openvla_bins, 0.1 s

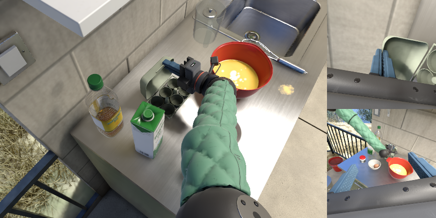R 591 -95 444, -97 1 25, 2 -99 14, 110. L 12 -149 805, -77 -47 43, 10 58 81, 3. Camera 1677, 4 -49 -87

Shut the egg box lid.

129 128 128 128 128 128 255 128 128 128 128 128 128 12
